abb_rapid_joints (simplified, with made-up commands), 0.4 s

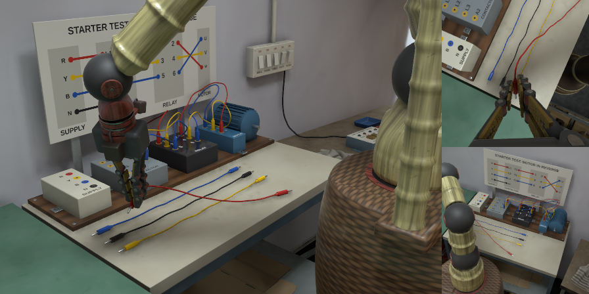R joints -43 2 66 67 -25 50 -56, 488 310 123, 19 -26 -95, -89 -45 -5, 11. Torso joints 303. Base. Camera -239 847 561, 63 -69 -35, -74 -67 -1
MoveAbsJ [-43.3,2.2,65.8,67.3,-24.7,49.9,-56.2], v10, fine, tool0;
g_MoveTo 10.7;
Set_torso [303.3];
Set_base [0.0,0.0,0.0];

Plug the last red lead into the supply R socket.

MoveAbsJ [-46.5,4.7,69.1,64.0,-54.8,50.9,-51.3], v200, fine, tool0;
g_MoveTo 0.0;
